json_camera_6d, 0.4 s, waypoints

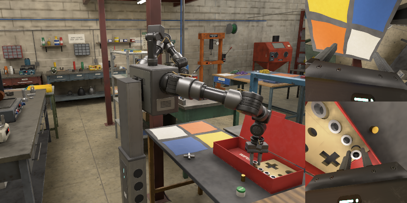R 579 348 1345, 2 97 25, -100 0 7, 29. L 243 -26 1918, 3 97 24, -93 11 -35, 110. Base. Camera 773, -3 -97 -25
{"right": {"position": [0.579, 0.348, 1.345], "rotation": [-0.066, 0.247, -0.967, -0.998, 0.004, 0.069], "gripper": 0.029}, "left": {"position": [0.243, -0.026, 1.918], "rotation": [0.370, 0.216, -0.904, -0.929, 0.115, -0.353], "gripper": 0.110}, "base": [0.000, 0.000, 0.000]}

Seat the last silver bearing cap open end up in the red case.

{"right": {"position": [0.579, 0.360, 1.348], "rotation": [-0.064, 0.248, -0.967, -0.998, 0.004, 0.067], "gripper": 0.000}, "left": {"position": [0.243, -0.026, 1.917], "rotation": [0.370, 0.216, -0.904, -0.929, 0.115, -0.353], "gripper": 0.110}, "base": [0.000, 0.000, 0.000]}
